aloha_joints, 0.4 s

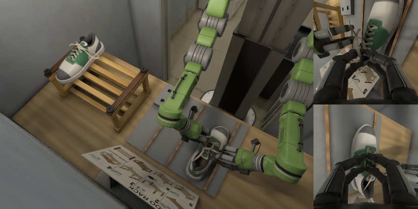R joints -8 11 52 39 94 -148 -21, 509 -7 125, -29 48 -83, -8 85 52, 0, tips 18 -4 144, 18 10 144, -18 5 143, -18 -10 143. L joints 9 -2 59 46 93 -127 -38, 551 88 145, 6 -73 -69, -6 68 -73, 0, tips 18 2 143, 18 -9 144, -18 -12 146, -18 11 146. Torso joints 751. Base. Camera 880 50 1024, -39 -30 -87, -55 84 -4
[0.158, -0.040, 1.027, 0.804, 1.623, -2.218, -0.669, 0.00, 0.018, 0.002, 0.143, 0.018, -0.009, 0.144, -0.018, -0.012, 0.146, -0.018, 0.011, 0.146, -0.139, 0.190, 0.910, 0.672, 1.636, -2.575, -0.373, 0.00, 0.018, -0.004, 0.144, 0.018, 0.010, 0.144, -0.018, 0.005, 0.143, -0.018, -0.010, 0.143, 0.751, 0.000, 0.000, 0.000]

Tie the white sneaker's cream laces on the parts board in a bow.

[0.145, -0.036, 1.011, 0.815, 1.589, -2.196, -0.685, 0.00, 0.018, -0.002, 0.141, 0.018, 0.002, 0.139, -0.018, -0.013, 0.146, -0.018, 0.011, 0.146, -0.084, 0.052, 0.939, 0.836, 1.606, -2.464, -0.412, 0.00, 0.018, 0.004, 0.140, 0.018, -0.003, 0.138, -0.018, -0.010, 0.135, -0.018, 0.005, 0.136, 0.751, 0.000, 0.000, 0.000]
